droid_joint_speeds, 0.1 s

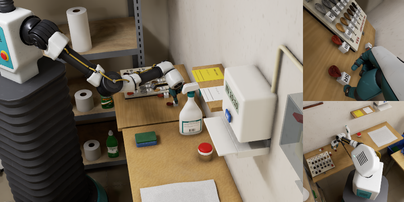R joints 18 43 63 73 -61 -71, 476 -511 863, 15 -10 -98, 76 65 5, 22, tips 15 21 124, 15 72 125, 7 44 75, -10 40 66, -21 39 59. Torso joints 454. Base. Camera -986 -1447 2092, 65 49 -58, 57 -82 -5

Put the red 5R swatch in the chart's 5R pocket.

[0.15, -0.13, -0.35, -0.03, 0.04, -0.27, 0.80, 0.014, 0.043, 0.001, 0.000, -0.036, -0.005, 0.000, 0.000, 0.000, 0.000, 0.000, 0.000, 0.000, 0.000, 0.000, 0.000, 0.000, 0.000, 0.00]
